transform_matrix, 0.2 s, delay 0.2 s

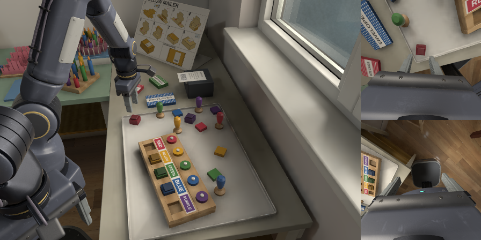R 373 56 251, 0 0 -100, 0 -100 0, 110. L 7 536 89, 0 0 -100, 43 -90 0, 44. Base. Camera 680 20 688, -50 59 -63, 77 64 -2
right matrix: 1.000 0.000 -0.002 0.373 0.000 -1.000 -0.001 0.056 -0.002 0.001 -1.000 0.251; gripper: 0.110
left matrix: 0.905 0.426 -0.002 0.007 0.426 -0.905 0.003 0.536 0.000 -0.004 -1.000 0.089; gripper: 0.044
base: 0.000 0.000 0.000

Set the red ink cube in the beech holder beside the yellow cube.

right matrix: 1.000 0.000 -0.001 0.373 0.000 -1.000 -0.001 0.056 -0.001 0.001 -1.000 0.251
left matrix: 0.905 0.426 -0.002 0.007 0.426 -0.905 0.003 0.537 -0.001 -0.004 -1.000 0.049
